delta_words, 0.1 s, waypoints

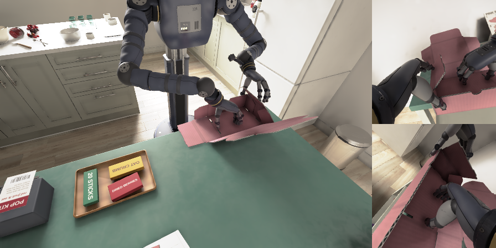R 181 542 564, 10 97 -20, 94 -2 35, 69, tips 13 5 123, 19 89 125, 4 89 125, -12 90 121, -28 91 108. L 298 475 658, -16 79 -59, -50 45 74, 96, tips 13 15 122, 20 -97 126, 4 -106 126, -12 -107 122, -28 -104 102. Base. Camera 1419, 0 70 72, 100 0 0

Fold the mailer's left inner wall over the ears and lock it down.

R left 4 down 16 near 1 tipleft 1 close 1t503501500i502499500m500499500r500500500l500501500 L right 4 down 11 near 7 tipaway 8 cw 2 tipleft 6 close 10t503494502i502499500m500500500l500500500 B500500500
